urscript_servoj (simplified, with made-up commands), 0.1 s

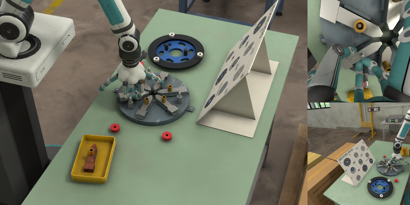R joints -16 28 131 0 20 79, 425 106 842, 0 0 -100, 45 -89 0, 18, tips 0 -22 147, 112 -36 129, 8 12 142, -7 13 142, -112 -36 129. Torso joints 698. Base. Camera 963 -1196 2108, -24 69 -68, 95 31 -2
servoj([-0.2803, 0.4864, 2.2950, 0.0051, 0.3570, 1.3829])
rq_move(226)
set_thumb([0.000, -0.022, 0.147])
set_index([0.112, -0.036, 0.129])
set_middle([0.008, 0.012, 0.142])
set_ring([-0.007, 0.013, 0.142])
set_little([-0.112, -0.036, 0.129])
set_torso([0.698])
set_base([0.000, 0.000, 0.0000])

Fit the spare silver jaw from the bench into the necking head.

servoj([-0.2811, 0.4852, 2.2954, 0.0033, 0.3579, 1.3849])
rq_move(198)
set_thumb([0.000, -0.032, 0.144])
set_middle([0.013, 0.020, 0.142])
set_ring([-0.012, 0.020, 0.142])
